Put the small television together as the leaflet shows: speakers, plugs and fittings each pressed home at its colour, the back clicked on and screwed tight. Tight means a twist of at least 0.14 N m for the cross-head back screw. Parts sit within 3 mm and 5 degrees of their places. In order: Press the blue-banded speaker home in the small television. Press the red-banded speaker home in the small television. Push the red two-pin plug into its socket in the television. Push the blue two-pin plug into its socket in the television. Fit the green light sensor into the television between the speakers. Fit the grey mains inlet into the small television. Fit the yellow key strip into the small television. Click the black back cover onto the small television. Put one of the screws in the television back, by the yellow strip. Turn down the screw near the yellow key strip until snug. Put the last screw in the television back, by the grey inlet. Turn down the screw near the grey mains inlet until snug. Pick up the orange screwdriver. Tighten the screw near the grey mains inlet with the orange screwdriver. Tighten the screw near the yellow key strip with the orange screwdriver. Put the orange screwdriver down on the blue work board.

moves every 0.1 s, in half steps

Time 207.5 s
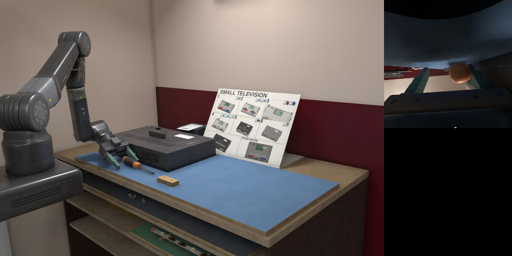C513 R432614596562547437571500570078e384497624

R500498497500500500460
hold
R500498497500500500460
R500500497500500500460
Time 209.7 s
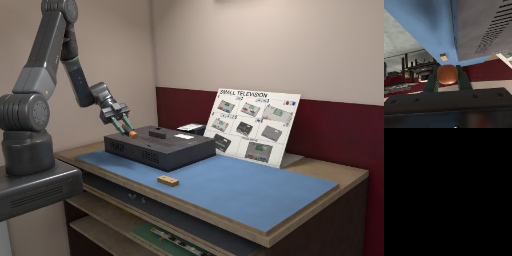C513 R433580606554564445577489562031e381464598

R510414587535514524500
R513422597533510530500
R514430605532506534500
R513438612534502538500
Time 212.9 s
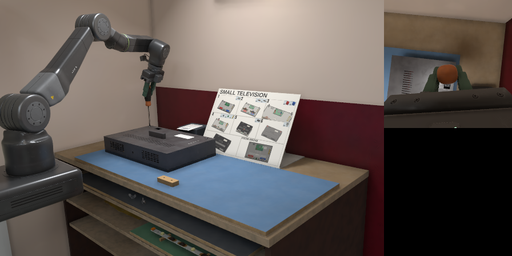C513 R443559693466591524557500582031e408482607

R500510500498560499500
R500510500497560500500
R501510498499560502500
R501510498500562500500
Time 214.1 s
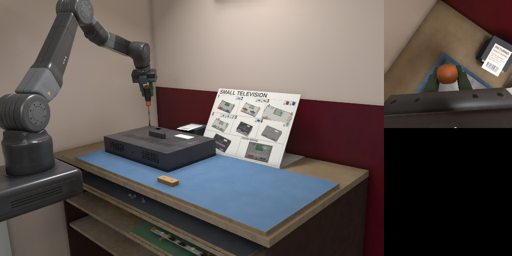C513 R444560693504591541600500490031e395468598

hold
R500510497500524500500
R500510497500546500500
R500510497500554500500
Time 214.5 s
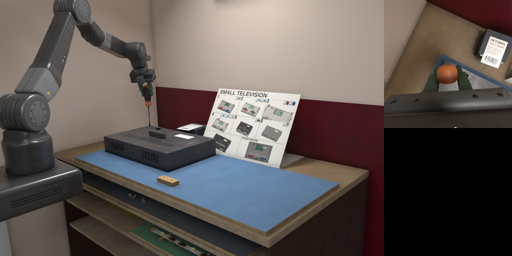C513 R444560693512591540597499474031e393467598

R501510498500556503500
R501510498500556503500
R501510498500556503500
R501510496500556503500
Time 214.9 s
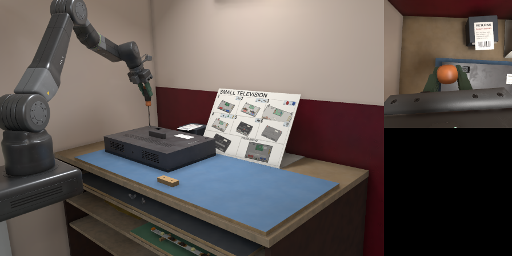C513 R445560693528591530575499434031e389468601

R501510496502552501500
R501508496502536501500
R502508497
hold
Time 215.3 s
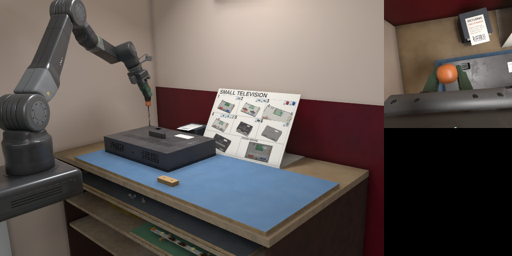C513 R445560693532591526565499424032e388469602

hold
R501508496500504503500
R501508496500498503500
R501500496
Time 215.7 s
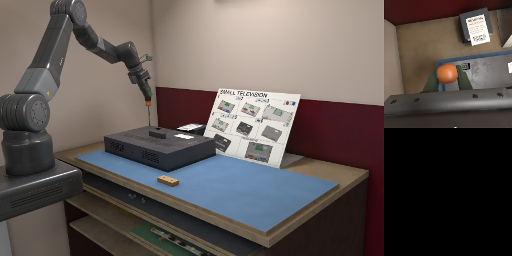C513 R445560693531591527566500425032e388469602

R501490496499498502500
R507470490497494500500
R517448478494490501500
R538444456487476500500
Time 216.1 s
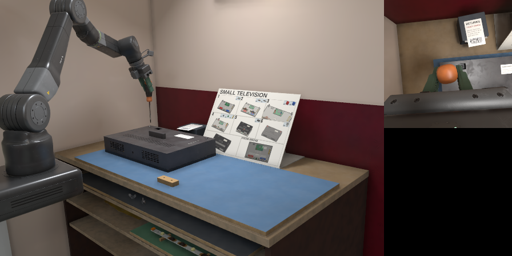C513 R448553690529592526571498429032e389467599

R559454434479460502500
R574468418474448505500
R581478408474440508500
R585486406477436510500
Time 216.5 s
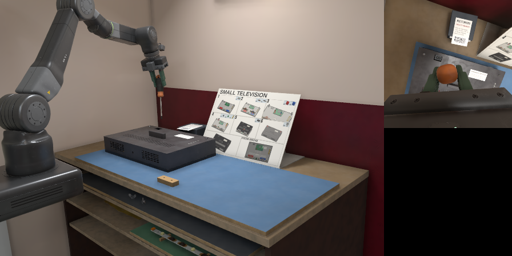C513 R464546672516597517593491464032e398464593

R585492406482434514500
R584498408488430516500
R584500408494428515500
R584502408501426516500
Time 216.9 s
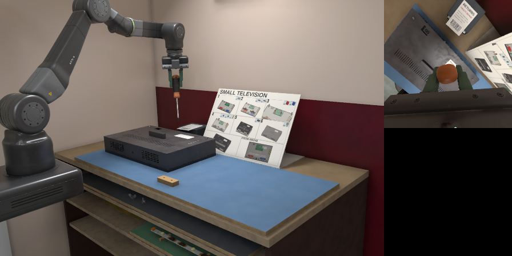C513 R483546653496599513599502516032e413467587

R583506409508426516500
R581512411516424515500
R580516413522424514500
R574526421524428511500
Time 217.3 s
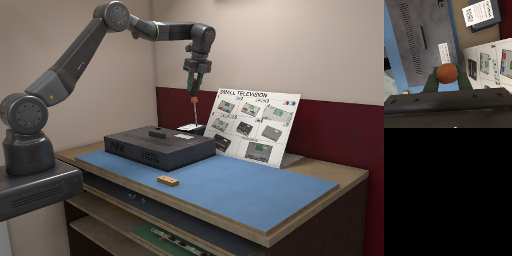C513 R501549634476595518574506567032e431475581

R564534431524436511500
R544532451520456507500
R524524471512474504500
R507510488504488501500
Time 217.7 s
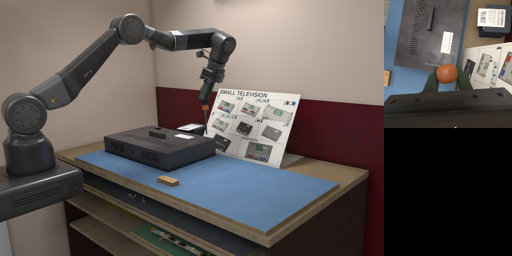C513 R510556624465591521551500586032e444486577

hold
hold
hold
hold
R496498502
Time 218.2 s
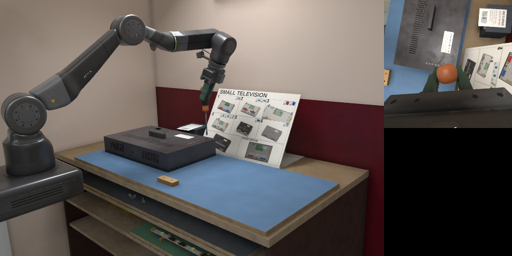C513 R510556624465591521551500586032e444487577

R495498504
hold
hold
hold
R497500498502500501500
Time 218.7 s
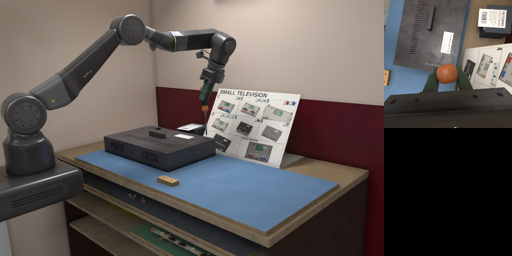C513 R509556625465591521551500586032e444487577

R497502498
R497506498
R497510498
R497514498
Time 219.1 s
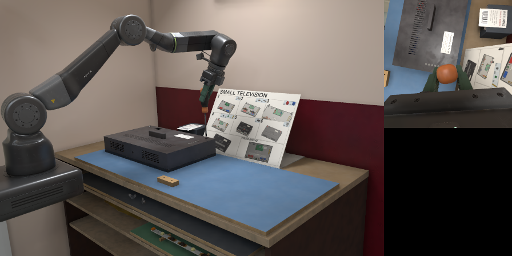C513 R509558624465591521551500586032e444487577

R498514499
R497510500
R497508500502500501500
hold
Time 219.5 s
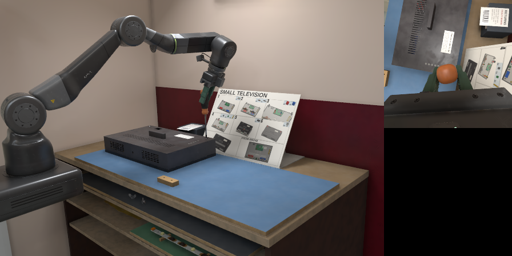C513 R509559624464591521551500586032e445488577

hold
hold
R498510503500526500500
R498510503500550500500
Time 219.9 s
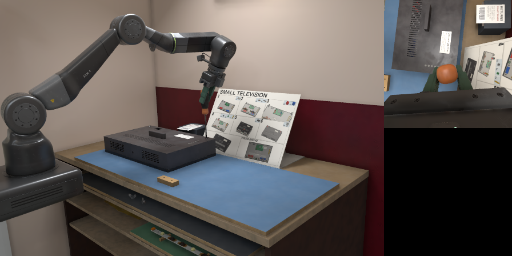C513 R509559624467591525562500579032e444487576

R498510503501560498500
R498508503501560498500
R500508503502560501500
R500508503502562501500
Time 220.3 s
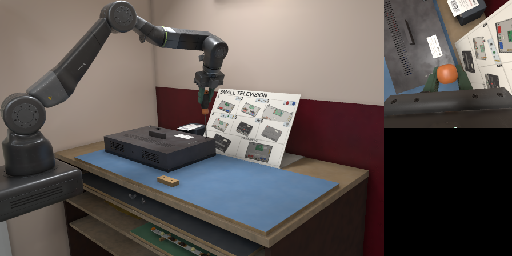C513 R510559625482591537590500544032e438477572

R500508503502562501500
R499508502500562500500
R500508500500560500500
R500508500500556500500
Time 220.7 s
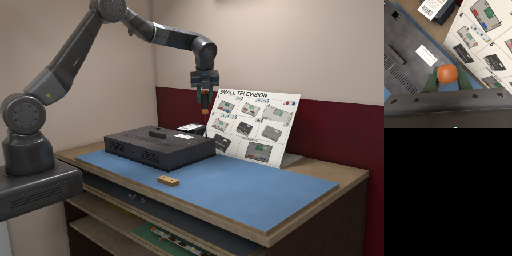C513 R510559625500591542600499501032e431469569

R500508500500536500500
hold
hold
R500508500500524500500
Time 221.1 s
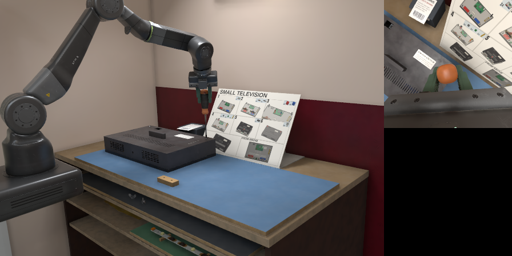C513 R510559625505591542599499488032e429467569

R500508500500546500500
R498508499500554500500
R500508500500556500500
R500508500500556500500
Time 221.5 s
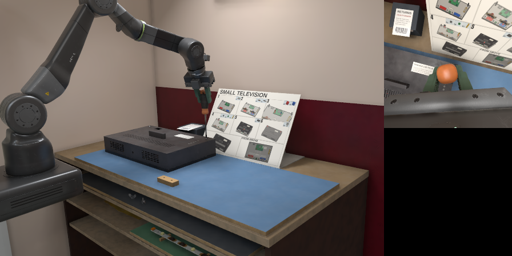C513 R510559625522591536587499450032e423463569

R500508500500554503500
R500508497502554501500
R500508497502552501500
R498508499502534501500
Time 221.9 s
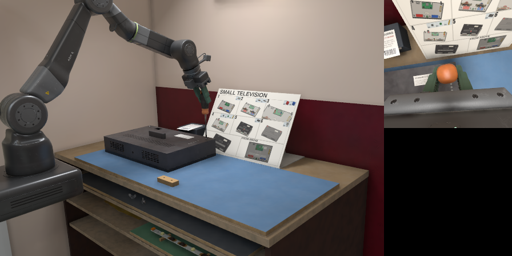C513 R511560625534591526562499422032e419461572

hold
hold
hold
R498506499500520503500
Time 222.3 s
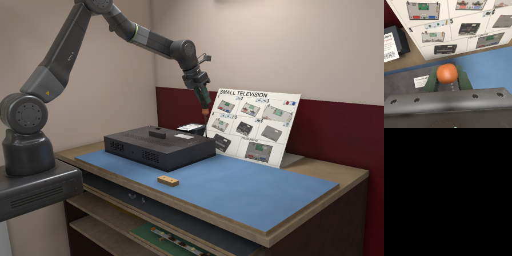C513 R511560624535591524559499419032e419462572

R498506499500536503500
R496506499500526500500
R496506499502510501500
R497506498
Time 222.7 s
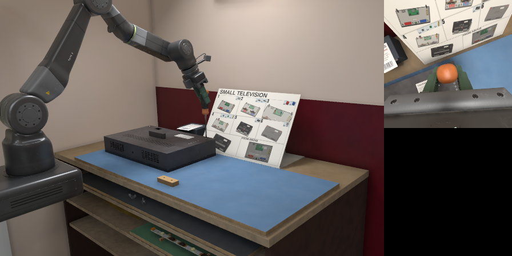C513 R511560624538591519546499411032e418462574

hold
R496506499502504501500
R497506498500520503500
R498506499500534503500
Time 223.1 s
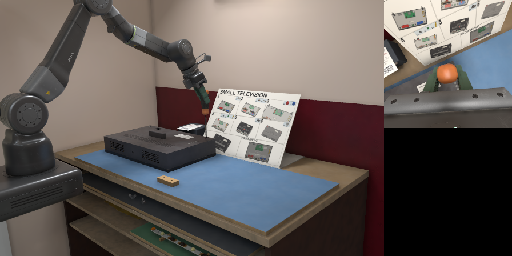C513 R511560624539590516541499409032e418462574

R497506498500526503500
hold
hold
hold
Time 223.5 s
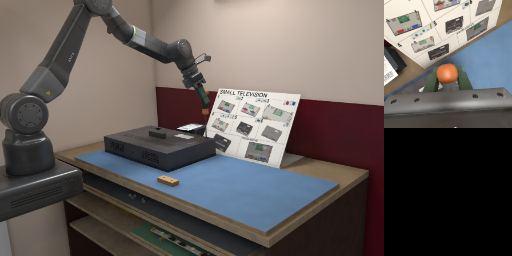C513 R511560624541590512530499405032e418462575

R498506499500522503500
R497506498500538503500
R496506499502528501500
hold
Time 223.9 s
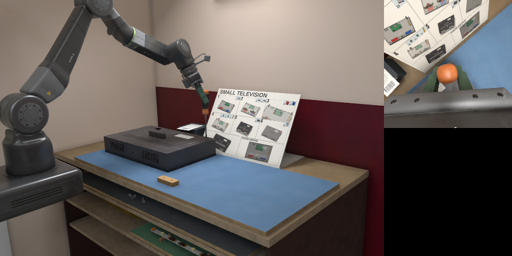C513 R511560624543590505514499401032e418463578

hold
hold
R498506499500514503500
R497506498500524503500
